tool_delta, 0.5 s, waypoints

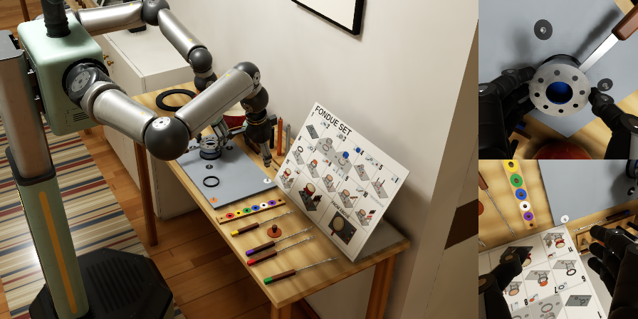R 57 934 1335, 10 94 33, -36 -27 89, 79, tips 0 -49 145, 23 47 147, 0 47 147, -23 47 146. L -106 1067 1578, 3 100 -2, -90 4 43, 70, tips 0 46 145, 23 -36 146, 0 -42 147, -23 -36 146. Base. Camera 1135, 0 59 81, 100 1 0

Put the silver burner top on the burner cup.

R500500500500500500499t500500500i500500500r500500500 L499502513501501501485t500477496i500512498m500516498r500512498 B500500500
